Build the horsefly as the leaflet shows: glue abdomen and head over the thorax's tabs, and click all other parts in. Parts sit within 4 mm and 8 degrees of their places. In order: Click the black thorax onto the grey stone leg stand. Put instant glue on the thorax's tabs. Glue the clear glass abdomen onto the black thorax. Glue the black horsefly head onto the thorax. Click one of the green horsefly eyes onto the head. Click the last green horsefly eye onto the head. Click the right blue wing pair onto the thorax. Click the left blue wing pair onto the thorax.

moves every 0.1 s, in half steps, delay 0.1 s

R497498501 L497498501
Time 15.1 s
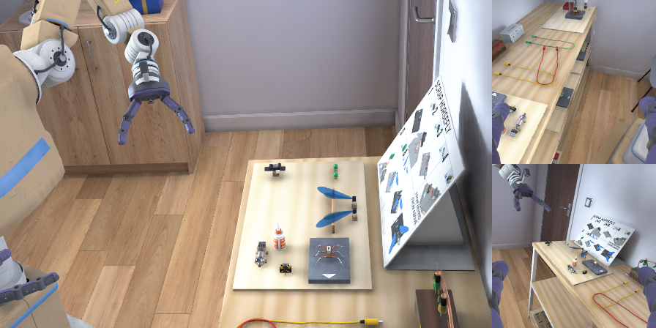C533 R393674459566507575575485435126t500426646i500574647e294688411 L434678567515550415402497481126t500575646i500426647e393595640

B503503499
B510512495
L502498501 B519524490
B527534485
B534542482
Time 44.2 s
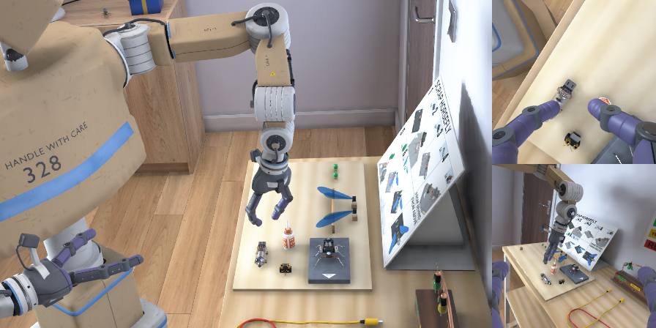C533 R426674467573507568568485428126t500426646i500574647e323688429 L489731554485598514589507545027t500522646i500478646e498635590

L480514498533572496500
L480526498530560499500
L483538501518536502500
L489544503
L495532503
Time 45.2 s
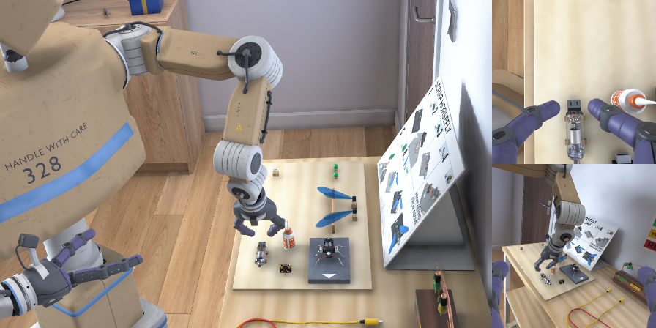C533 R426674467573507568568485428126t500426646i500574647e323688429 L485741553504591542599501489027t500522646i500478646e491640560

L497536501
L497534501t500495500i500505500
L499520504
L499508504t500495500
L499502502t500495500i500505500
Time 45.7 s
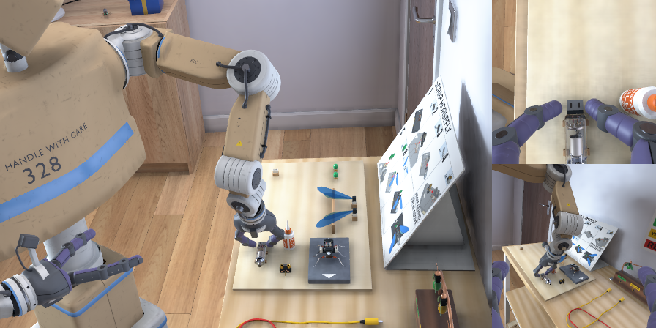C533 R426674467573507568568485428126t500426646i500574647e323688429 L484749553505591542599499490020t500518646i500481646e490646558

L499502502t500498499i500504499
Lt500492496i500512495
Lt500485493i500522489
Lt500480491i500527486
hold
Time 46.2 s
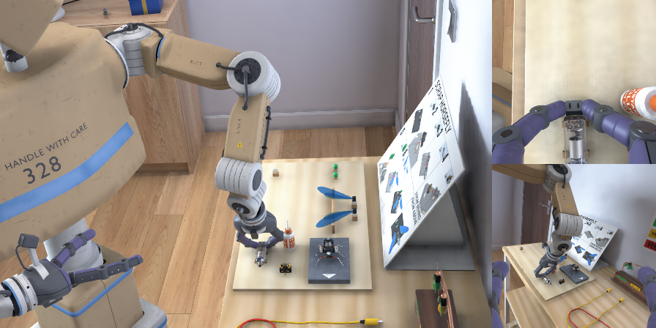C533 R426674467573507568568485428126t500426646i500574647e323688429 L485750554505591542599499490011t500514645i500487645e490647558

Li500527486
hold
L499484502
L499458502
L504434501
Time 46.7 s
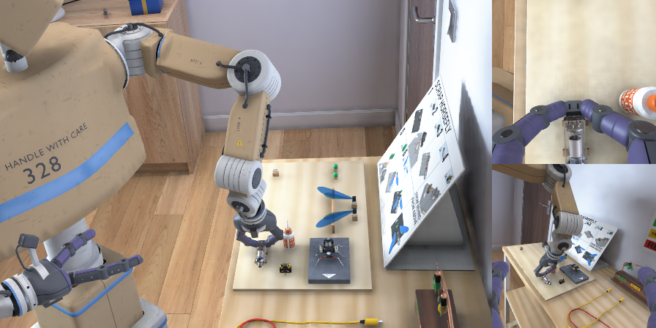C533 R426674467573507568568485428126t500426646i500574647e323688429 L485749553505591542599499490010t500514645i500487645e490646559

L512418502e507432511
L518422502497488497500e504426514
L523442499489466488500e511442531
L527464501481444481500e516466547
L527478501476428477500
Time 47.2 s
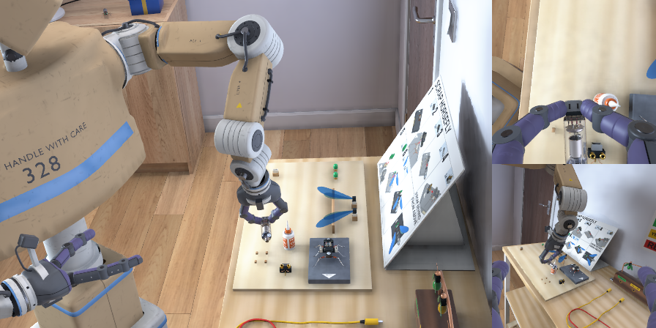C533 R426674467573507568568485428126t500426646i500574647e323688429 L489731553505593537600492506010t500514645i500487645e492630564

L527486502473422479500
L527490501473416480500
L527494501473416485500
L532496500475416487500
L534500501475416492500
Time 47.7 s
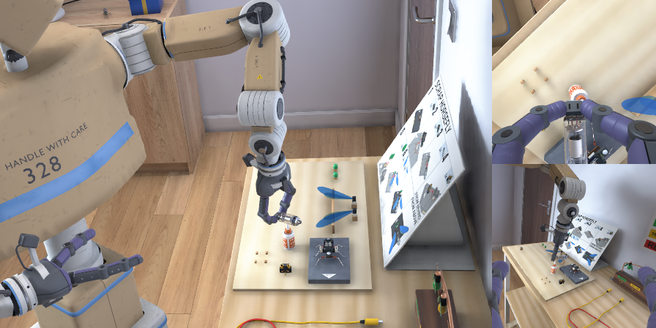C533 R426674467573507568568485428126t500426646i500574647e323688429 L497728552502599517566486574010t500514645i500487645e497629582

L534504499475416494500
L536504499475416498500
L536504499476414503500
L535504501477414507500
L534504499476414509500
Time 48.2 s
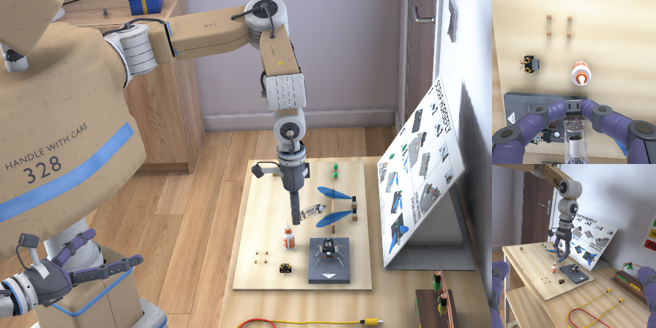C533 R426674467573507568568485428126t500426646i500574647e323688429 L507730551499600495493504600010t500513645i500487645e498634599

L534504499477416513500e493520546
L532506500477414518500e493518542
L530506499479416520500
L526506498480418523500
L523506499480420527500
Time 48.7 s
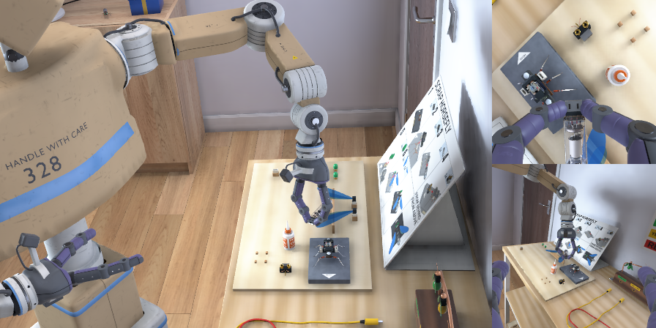C533 R426674468573507568568485428126t500426646i500574647e323688429 L515732550496596474424514563010t500513645i500487645e496640612

L521508501479422531500
L521512501483438526500
L525520500491464514500
L524530497496484505500
L514536496
